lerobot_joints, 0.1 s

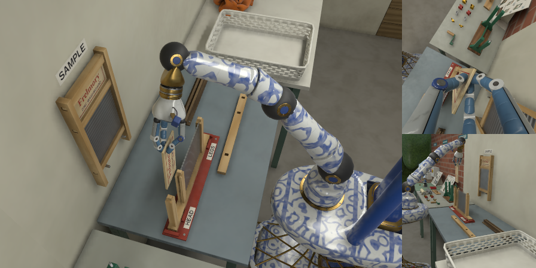R joints 4 37 37 33 7 102 26, 562 203 489, 0 51 -86, 100 0 0, 2, tips 0 -10 147, 6 6 146, -7 5 146. Torso joints 574. Base. Camera 302 707 1291, 18 -57 -80, -96 -28 -1
{"j1.pos": 3.9, "j2.pos": 37.1, "j3.pos": 36.6, "j4.pos": 33.3, "j5.pos": 6.8, "j6.pos": 102.0, "j7.pos": 26.1, "grip.pos": 2, "thumb_x.pos": 0.0, "thumb_y.pos": -10.3, "thumb_z.pos": 147.4, "index_x.pos": 6.4, "index_y.pos": 5.5, "index_z.pos": 146.0, "middle_x.pos": -6.5, "middle_y.pos": 5.5, "middle_z.pos": 146.3, "t1.pos": 573.7, "forward.pos": 0.0, "left.pos": 0.0, "turn_left.pos": 0.0}

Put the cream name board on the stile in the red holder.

{"j1.pos": 4.7, "j2.pos": 36.6, "j3.pos": 36.7, "j4.pos": 35.0, "j5.pos": 7.1, "j6.pos": 101.0, "j7.pos": 25.6, "grip.pos": 6, "thumb_x.pos": 0.0, "thumb_y.pos": 13.6, "thumb_z.pos": 131.9, "index_x.pos": -1.2, "index_y.pos": -11.0, "index_z.pos": 137.5, "middle_x.pos": 1.5, "middle_y.pos": -11.1, "middle_z.pos": 137.6, "t1.pos": 573.7, "forward.pos": 0.0, "left.pos": -0.1, "turn_left.pos": 0.0}
